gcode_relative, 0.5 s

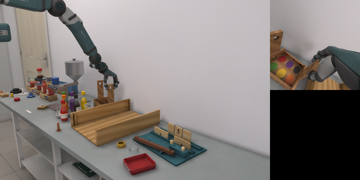R 712 -163 172, 3 7 -100, 93 -36 1, 37, tips 16 19 124, 24 71 125, 7 71 125. Base. Camera -402 -1152 555, 79 56 -26, 58 -82 0

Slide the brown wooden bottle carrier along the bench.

G91 G1 X-11.0 Y6.1 Z-2.7 A3.1 B-0.7 C-4.6 S22.6
